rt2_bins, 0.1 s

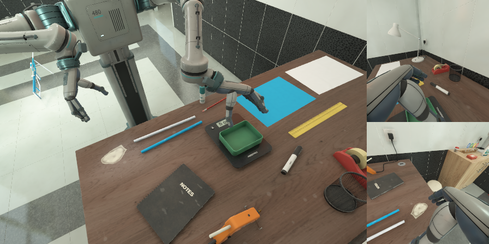R 462 -192 195, 23 41 -88, 58 -79 -21, 93, tips 15 -10 122, 21 103 119, 4 105 123, -13 105 119, -28 101 98. L 782 203 180, 61 -2 -79, -23 -96 -15, 93, tips 15 10 122, 21 -103 119, 4 -105 123, -13 -106 119, -28 -102 98. Camera 1042 -136 624, -60 28 -75, 50 86 -8

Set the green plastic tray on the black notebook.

0 128 128 122 128 128 128 0 128 128 128 128 128 128 128 128 128 128 128 128 128 128 128 128 128 122 128 128 128 0 128 128 128 128 128 128 128 128 128 128 128 128 128 128 128
